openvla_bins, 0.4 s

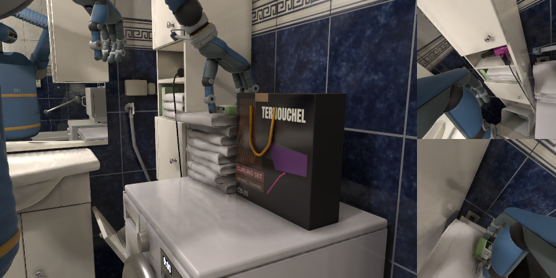R 58 -111 1054, 0 99 15, 89 -7 44, 70, tips 26 27 198, 37 126 200, 7 119 200, -22 119 194. L -341 -287 1076, 0 99 15, -31 14 -94, 69, tips 27 -24 198, 37 -118 200, 7 -120 200, -22 -121 194. Camera 1161, 0 -99 -15

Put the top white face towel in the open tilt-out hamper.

128 128 128 128 128 128 87 128 128 127 128 118 127 128 126 127 128 131 128 128 128 128 128 128 128 88 128 126 127 128 130 128 128 131 128 128 131 128
